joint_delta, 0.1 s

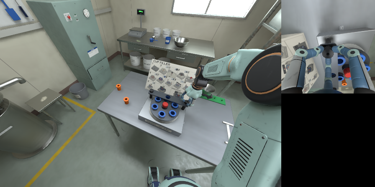R joints 10 21 100 2 50 -134, 472 -87 165, 1 0 -100, -53 85 0, 26, tips 0 -21 146, 18 10 145, -18 11 146. Torso joints 260. Base. Camera 52 216 706, 66 5 -75, 7 -100 0

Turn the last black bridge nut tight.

R502500498505504770485t500508497i491495496m511492495
